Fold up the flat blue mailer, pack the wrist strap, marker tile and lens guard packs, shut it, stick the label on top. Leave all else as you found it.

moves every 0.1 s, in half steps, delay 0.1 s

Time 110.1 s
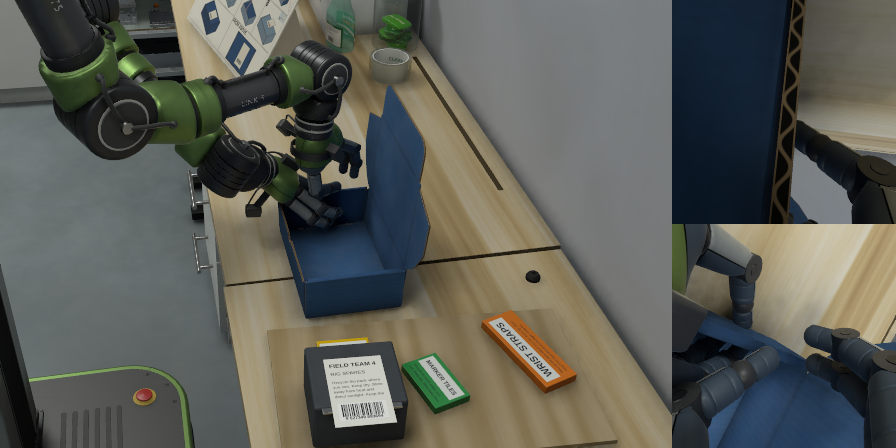C537 R505714557533584543551446567017t500489639i512523647m488523646e430646491 L502729556577563510484505599003t500509643i512489644m488490645e401648573

R508526497t500477509
Rt500473509
Rt500470510
Rt500468509
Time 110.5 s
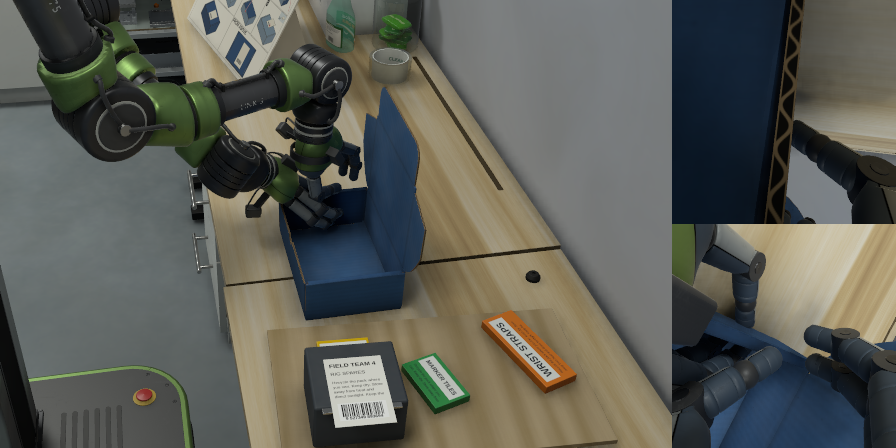C537 R505714556533584543551445566016t500490640i512523647m488523646e430646491 L502729556577563510484504599003t500509643i512489644m488489645e401648573

Rt500465509
Rt500465508
Rt500464507
Rt500463507
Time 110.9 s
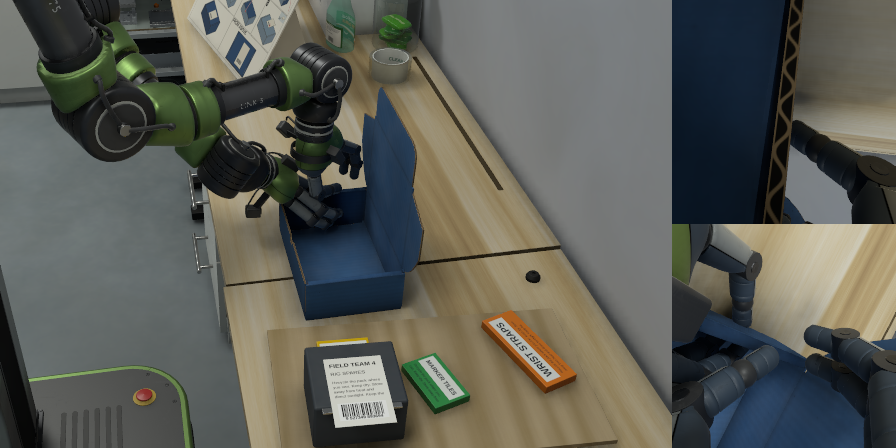C537 R505714557533583544551445566018t500487642i512523647m488523646e430646491 L501729556577564510484504599003t500509642i512488644m488489646e401648573

Rt500461506
R504532499498500501500t500461506
Rt500460506
Rt500460505e501512502 Le493514505
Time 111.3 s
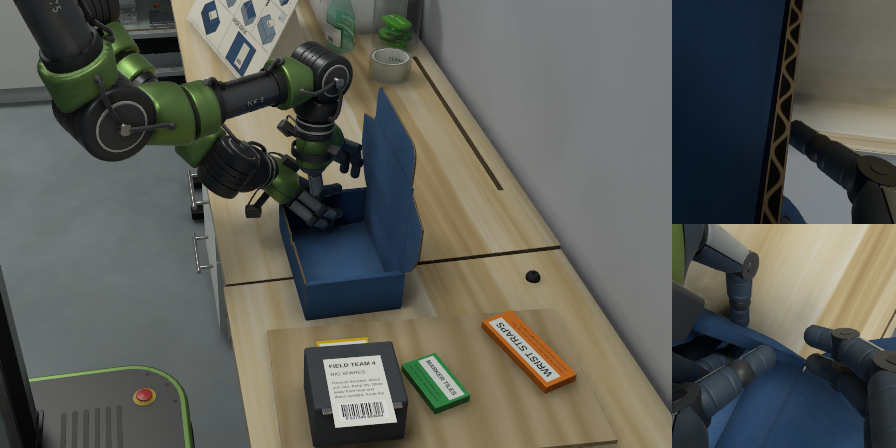C537 R505713557533583544551445566021t500485642i512523647m488523646e430646491 L502729556577564510484504599003t500509642i512488644m488489646e401648573

Rt500459505e499524498 L498512501e486528508
Rt500459505e498538497 Le479542512
Re496546498 Le476550514
Re495552496 Le476554514
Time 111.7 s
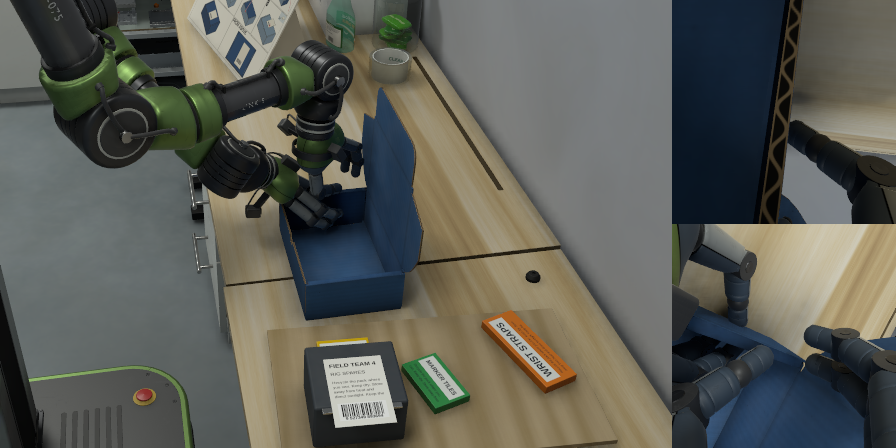C537 R505713557533584544551445566022t500484642i512523647m488523646e430649491 L501729556577563510484504599003t500509642i512488644m488489646e400651574

Re496554498 Le476556514
Re498552497 Le479554512
Re498548497 Le482548510
Re498538497 Le487540509
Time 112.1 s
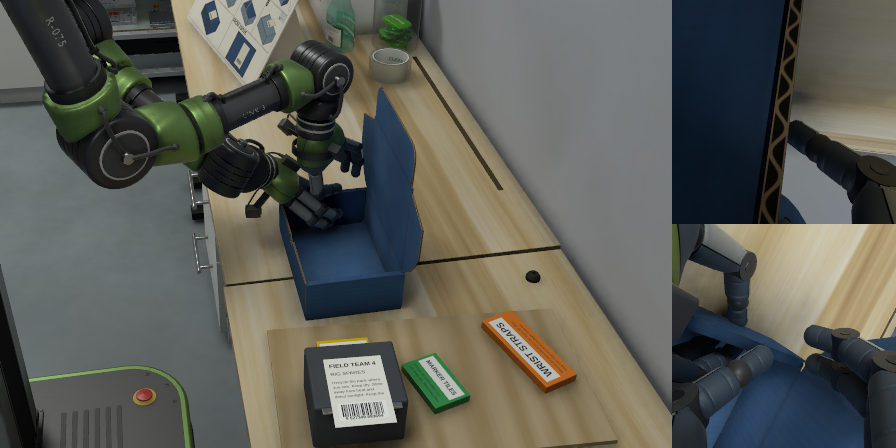C537 R505713557533584544551445566022t500483642i512523647m488523646e430656491 L501729556577564510484505599003t500509642i512488644m488489646e396659576

R502538496 L500514500
hold
hold
hold
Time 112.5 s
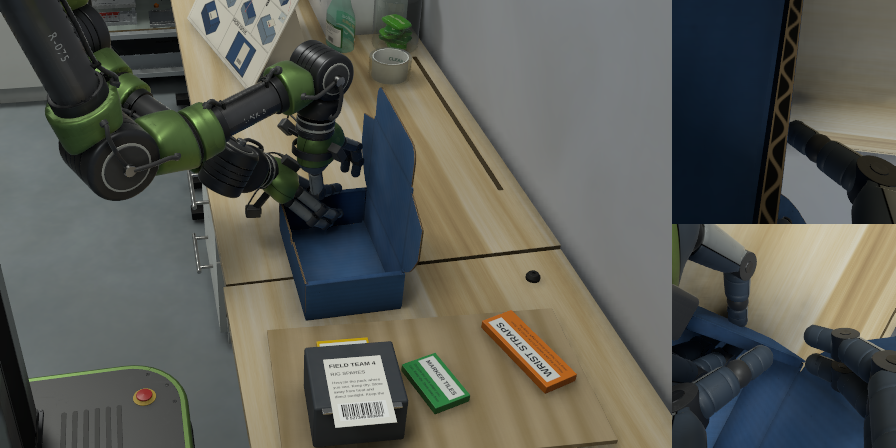C537 R505713557534584544551445566023t500483642i512523647m488523646e430661491 L501729556577564510484505599003t500509642i512488644m488489646e394664577

R504514502t500459504i500501500m500501500 L500506500t500480489i500515493m500519491
R505490507t500450501i500510500m500510500 L500500500t500491496i500507498m500509497
R503472505t500443498i500518500m500518500 L499498498t500501500i500499500m500499500
R497462495t500440493i500524499m500524500 Lt500502500i500498500m500499500
R493460476t500448492i500519500m500523500 Lt500503500i500498500m500498500
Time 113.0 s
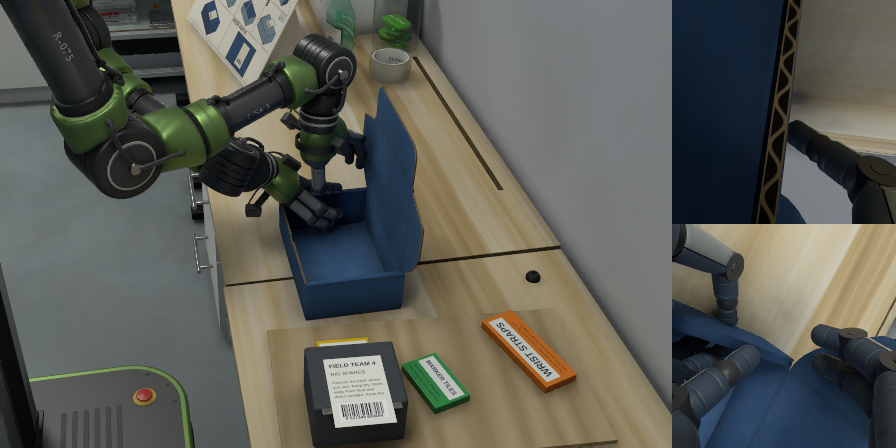C537 R507710559534583544551445566046t500468645i512531647m488530647e431661492 L502729556576564510484505599005t500510643i512487645m488488646e394664578

R497454465500496497500t500488497m500518499 Lt500503500i500497500m500497500
R489462442494476492500t500500499m500514499 L498498501t500509501i500492500m500494499
R484474425490454485500t500505501 Lt500510502i500490501m500494500
R482484419482434485500t500507502m500502500 Lt500508502i500489502m500493500
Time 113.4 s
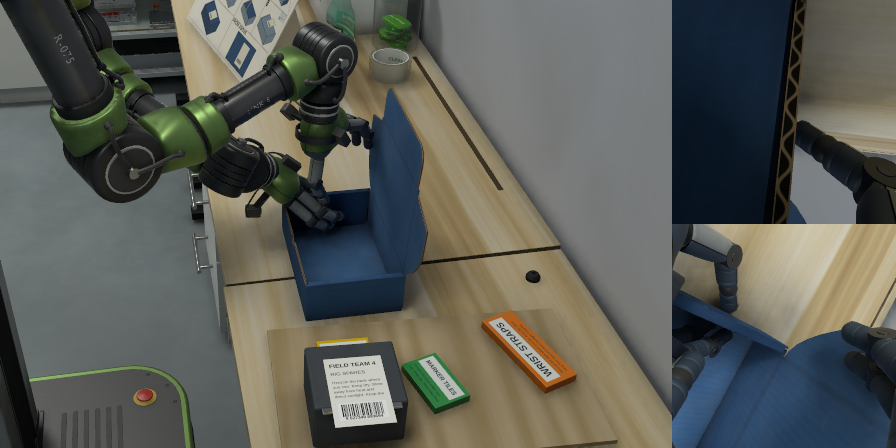C537 R506704554533584544549445568101t500433643i512549647m488554646e429661490 L502729555576564510484504599015t500515643i512483645m488482646e394664577

R485488416478424486500t500512502m500495500 Lt500505501i500495501m500497500
R483490414474422484500t500511502 Lt500503501i500501501
R481492413476420480500t500508501m500495501 L499500498m500501500
R481492413475420481500 L499494498
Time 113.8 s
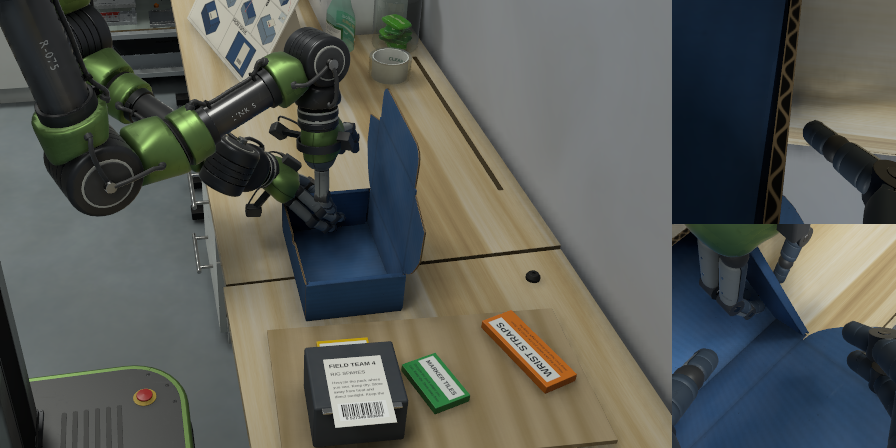C537 R504702542523586546517450585090t500444645i512550647m488553646e424663484 L502729556576564510484504599030t500523645i512475646m488476646e394664577

R482494412477430485500t500502500 L497484500498500501500
R492498395488484486500m500499500 L500460503489504520500
R503504376505546487500 L503432505477508541500
R514506360518596490500 L506402508464512564500
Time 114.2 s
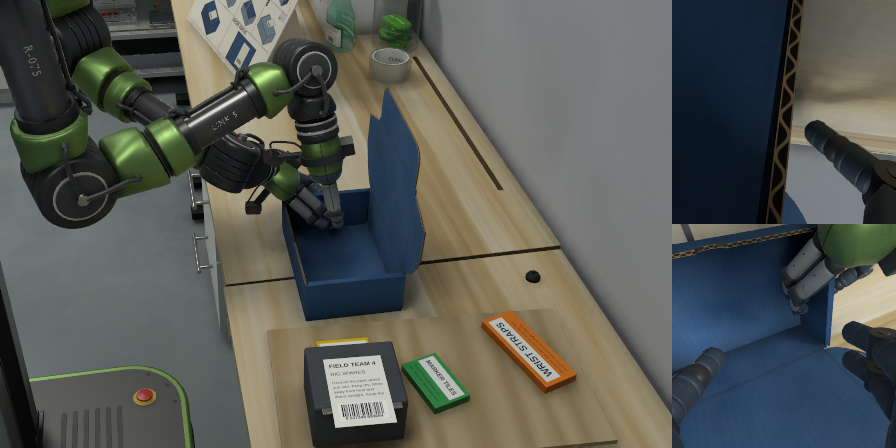C537 R501701529515589543481460590085t500448645i512550647m488551647e417664479 L501727555575566509484505599030t500524645i512477647m488477646e393664578

R518508352524620496500 L502388513454516577500
R523508352527630503500 L486402542452516563500
R524508351527632508500 L465432576453514541500
R527510351529634509500 L449460605457508518500
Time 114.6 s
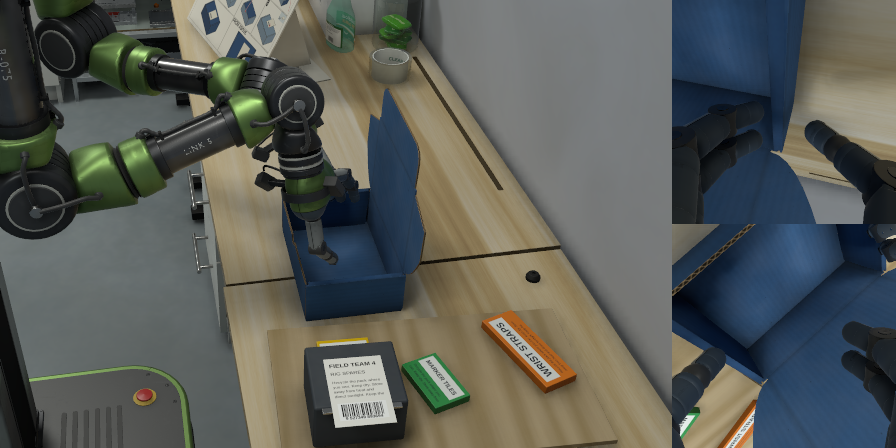C537 R505702507540584538527450582085t500448645i512550647m488550647e407664474 L502713557548587489485520597030t500524645i512477647m488477646e397663578

R529508350530632508500 L442474619460502506500
R533508357532632507500 L439480626461500500500
R542508365533632506500 L439482626461498500500
R552508380536630506500 L439484626461498500500
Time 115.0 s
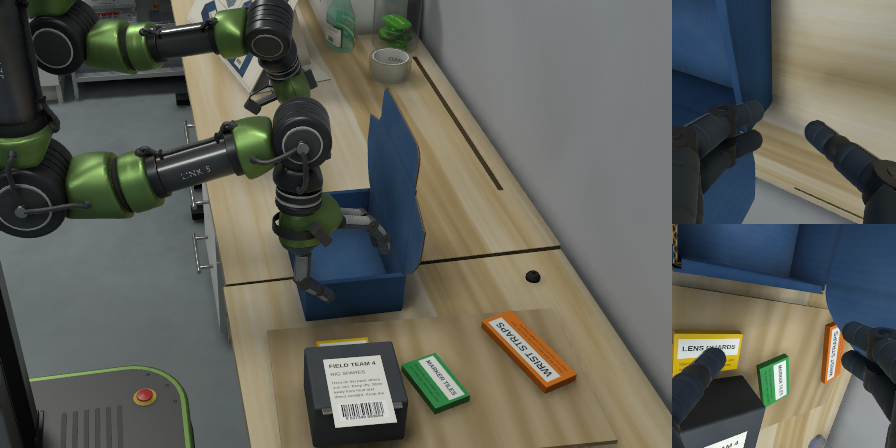C537 R510703484556581517573442537085t500448645i512550647m488550647e407664475 L494707573540586468486540590030t500524645i512477647m488477646e389664583

R562510397540630508500 L442484626461498500500
R572508418545628515500 L442486626461498500500
R580508436548628520500 L443486624463498499500
R588506458554628518500 L450488609468498500500
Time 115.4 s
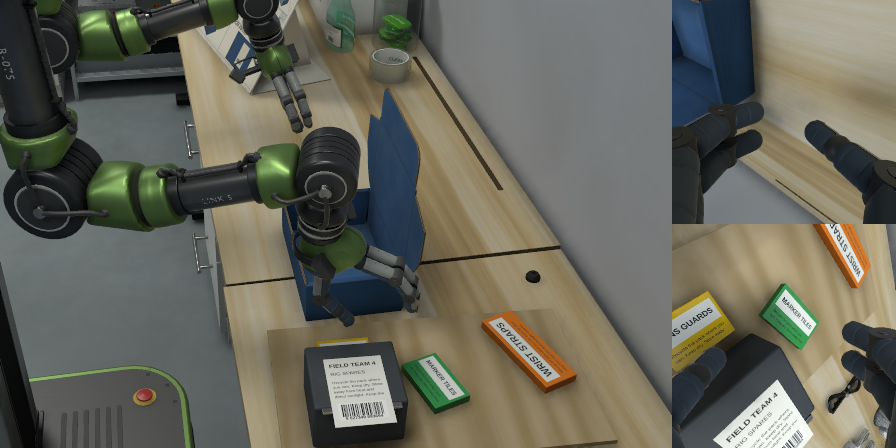C537 R519705467556582495578445471085t500448645i512550647m488550647e417664474 L485705592540577451485558580030t500524645i512477647m488477646e383664582

R594506478555628512500 L459488588476498500500
R602506499556628507500 L471492557483498500500
R609506519556628502500
R621506540553630502500
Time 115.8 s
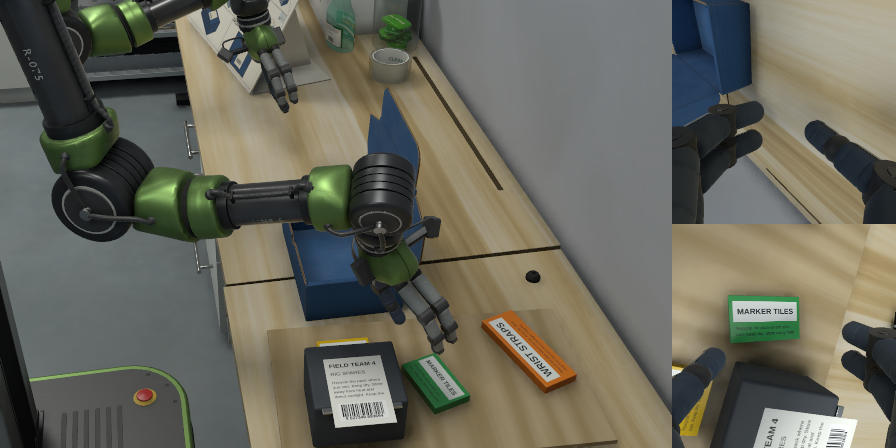C537 R533706462542589486542466416085t500448645i512550647m488550647e433661471 L479703607540569440484570570030t500524645i512477647m488477646e386664583

R635508559550630501500
R648510574544632501500
R654516583540632501500
R639532576533628501500
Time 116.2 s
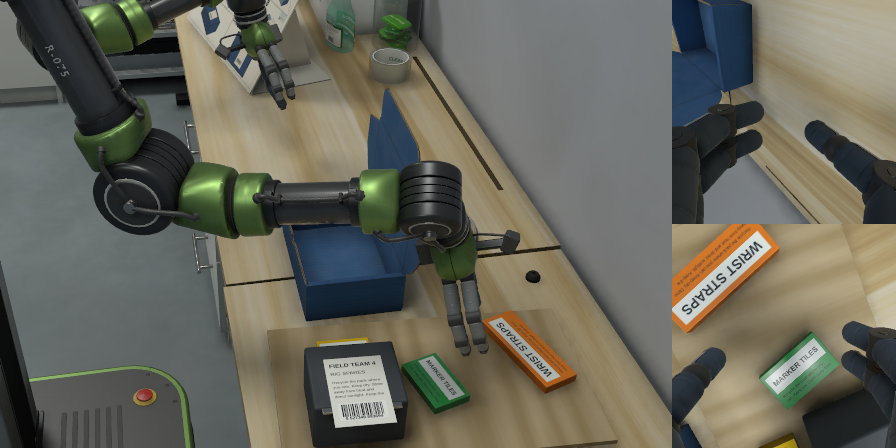C537 R552708468530594484477491403085t500448645i512550647m488550647e446657471 L478703608541568439484571569030t500524645i512477647m488477646e386664583

R614550564526620502500
R573566544515598504500
R538572527507572507500
R515556514502542506500
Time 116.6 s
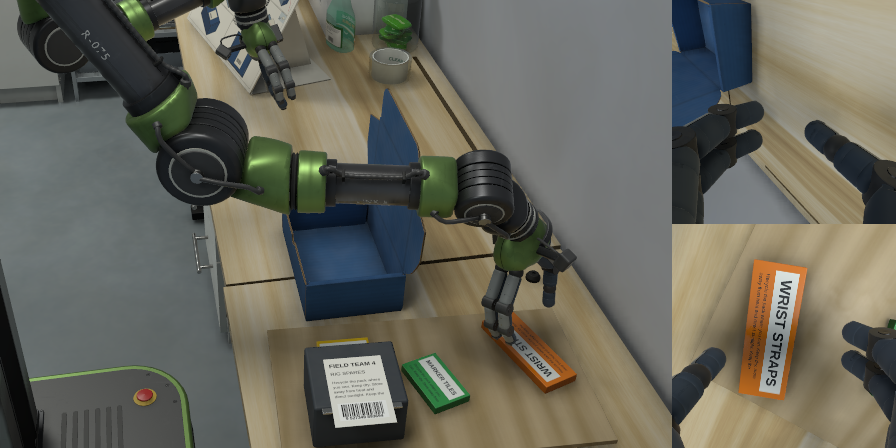C537 R571714478516597484423502436085t500448645i512550647m488550647e463648475 L478703608541568439484571569030t500524645i512477647m488477646e386664583

hold
hold
hold
hold
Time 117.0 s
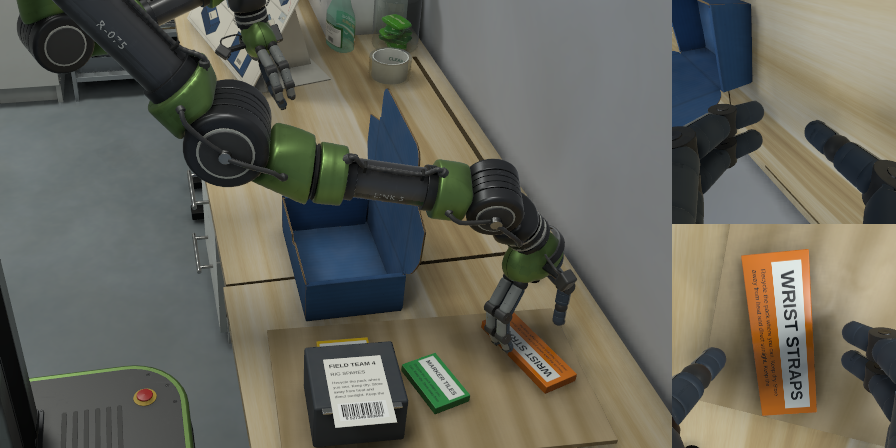C537 R573721479510598482413500451085t500448645i512550647m488550647e469644477 L478703608541568439484571569030t500524645i512477647m488477646e386664583

hold
hold
hold
L496498501
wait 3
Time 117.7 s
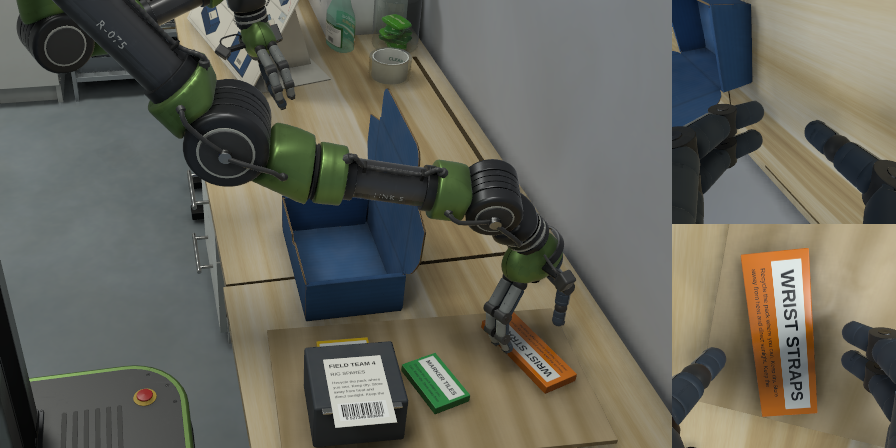C537 R573722480510598482413500451085t500448645i512550647m488550647e469644477 L478703608541568439484571569030t500524645i512477647m488477646e386664583

hold
R502520499t500505500i500496500m500496500
R504540499500502500500
R504548499t500505500m500495500
R503540500t500505500i500496500m500495500
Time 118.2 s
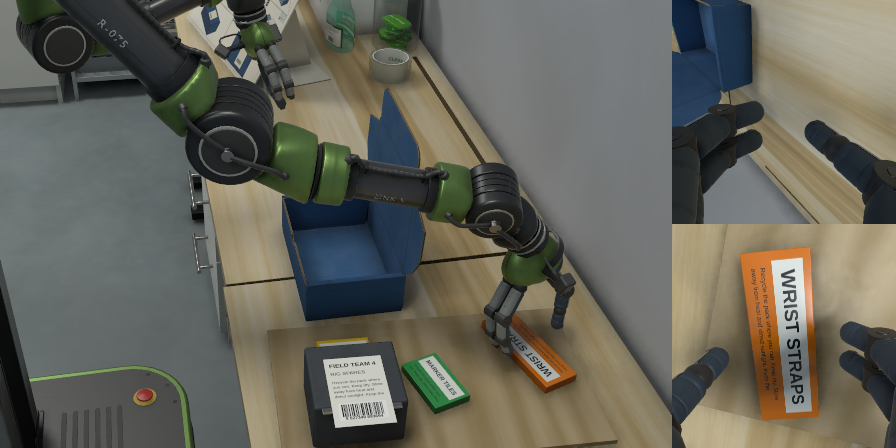C537 R574724479510598482413500451079t500451645i512547647m488548647e470643477 L477703608541568439484571569030t500524645i512477647m488477646e386664583

R498526501t500505500i500496500m500495500
Rt500505500i500496500m500495500
Rt500505500i500496500m500495500
R497502500t500505500i500495499m500495500
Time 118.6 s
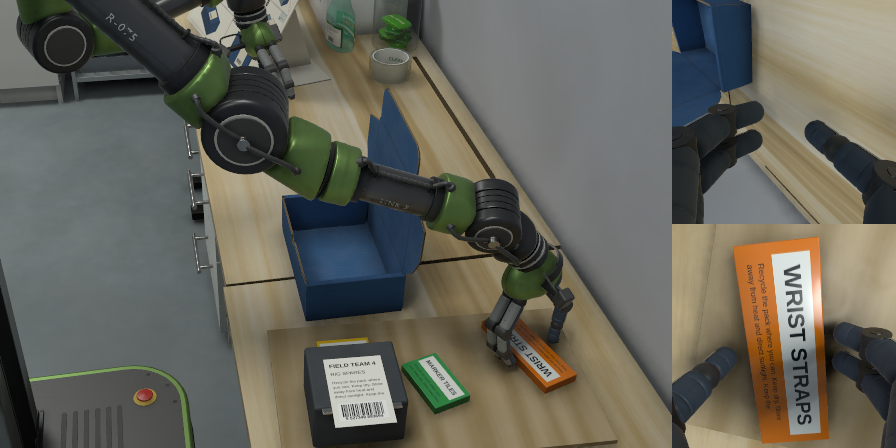C537 R574729479510598482412500452069t500457645i512543647m488543647e474640478 L478703608541568439484571569030t500524645i512477647m488477646e386664583

Rt500505500m500495500
Rt500505500i500495500m500495500
Rt500505500i500495500
Rt500505500i500495500
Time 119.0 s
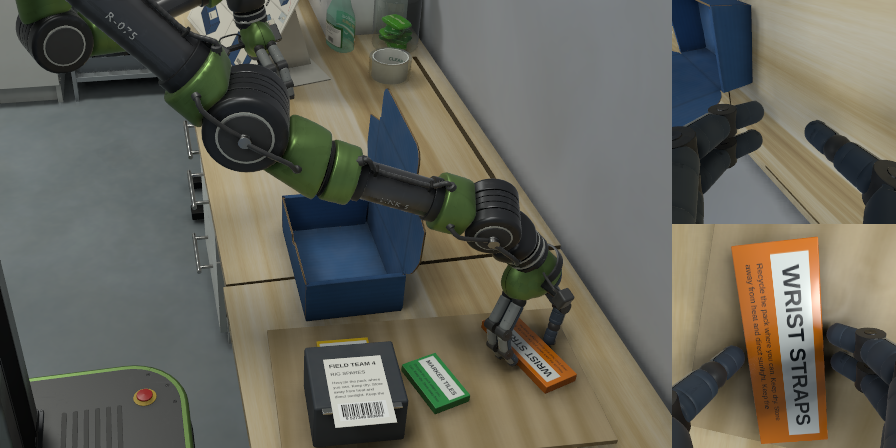C537 R574729479509598482412499452060t500463645i512538646m488542646e475639478 L477703608541568439484571569030t500524645i512477647m488477646e386664583

Rt500505500i500495500m500499500
R497500500t500501500i500499500
R497492500t500504499i500497499m500495500
R497478500t500507499i500494499m500492500
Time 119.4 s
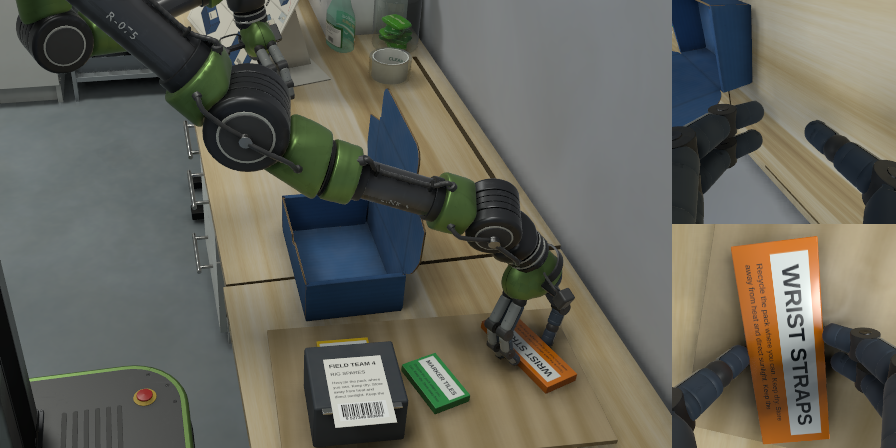C537 R574729479509598482412499452055t500466646i512536647m488542646e475639478 L477703608541568439484571569030t500524645i512477647m488477646e386664583

R497452500t500508498i500492499
R497430500t500508499i500490499m500494500
R497438500t500509499i500489499
hold
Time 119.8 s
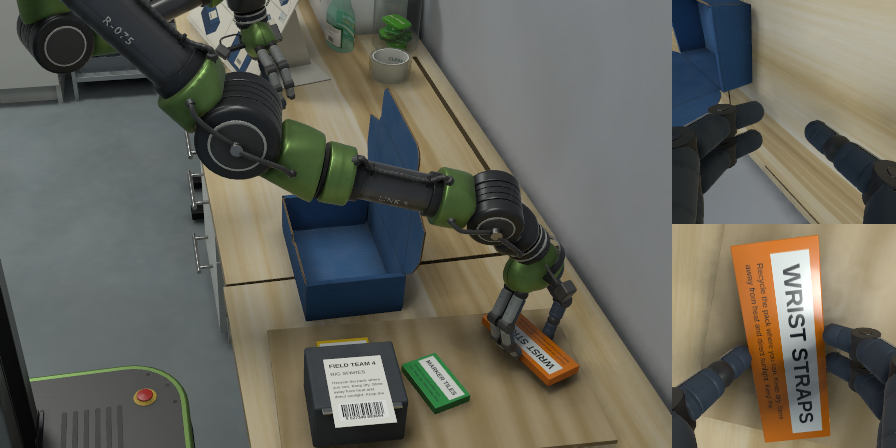C537 R574725480510598482412500452051t500468645i512535646m488537646e471642478 L478703608541568439484571569030t500524645i512477647m488477646e386664583

R497482500
Rt500508498
hold
hold
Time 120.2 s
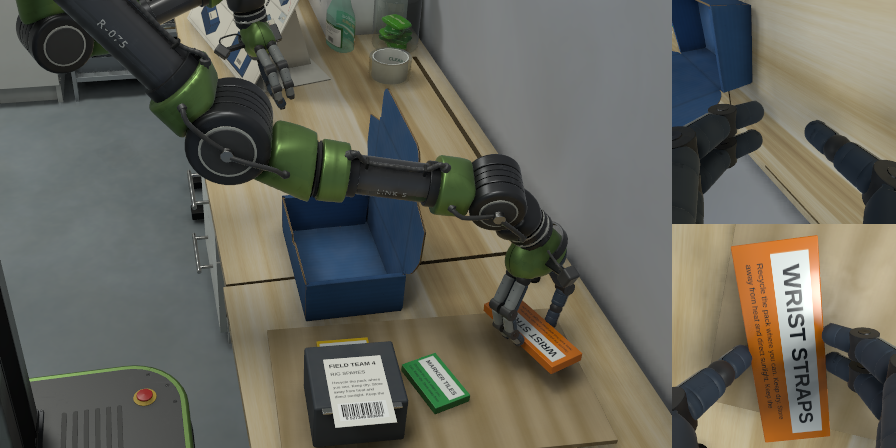C537 R574720479510598482412500452050t500469646i512535647m488536647e469644478 L478703608541568439484571569030t500524645i512477647m488477646e386664583

R497472500500498500500
R492448499
R468430493500496500500
R435430484500496500500
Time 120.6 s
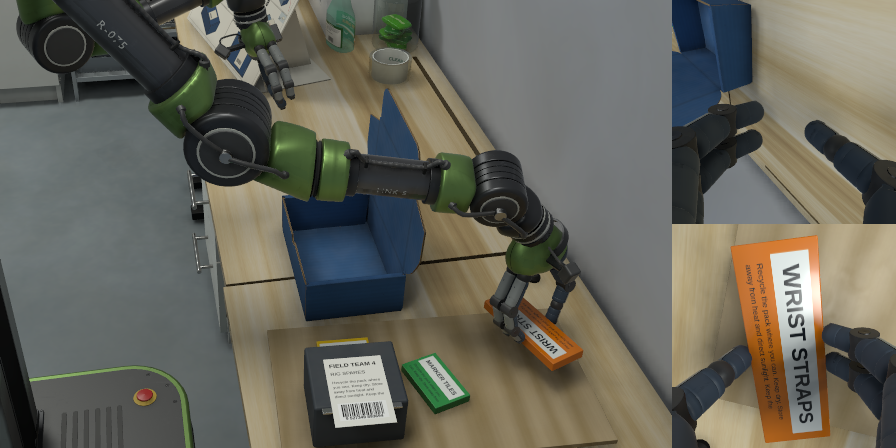C537 R574717479510598482413500451050t500469645i512535647m488536647e468644477 L478703608541568439484571569030t500524645i512477647m488477646e386664583

R388446473500494500500
R348466465500492500500
R323484461500492500500
R317492463500492500500
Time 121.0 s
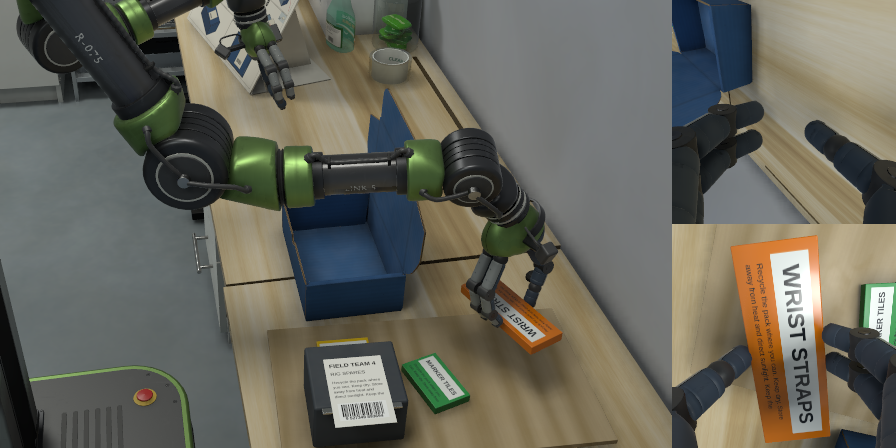C537 R561708477511598482414500449050t500469645i512535647m488536647e453654476 L478703608541568439484571569030t500524645i512477647m488477646e386664583

R323496471498492501500
R335498484500492503500
R350500506500492503500
R368500527500490503500
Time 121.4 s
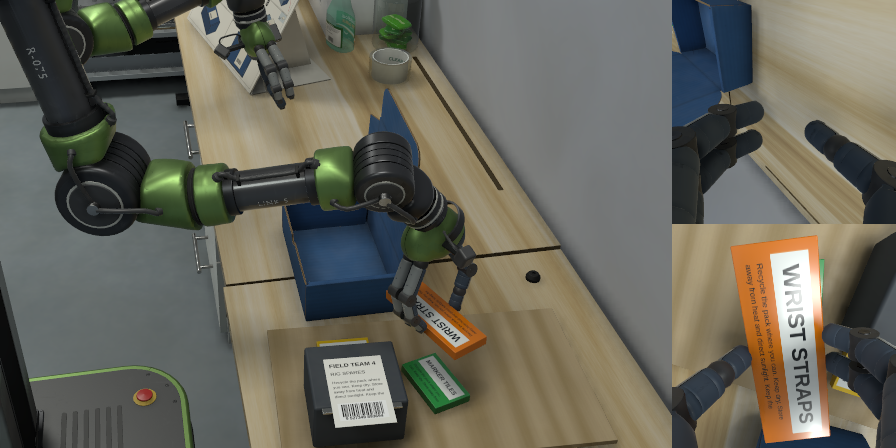C537 R535707472512598483416501445050t500469645i512535647m488536647e427663475 L477703608541568439484571569030t500524645i512477647m488477646e386664583

R386500553
R404498575500492500500
R424500600500492500500
R440500623500490500500
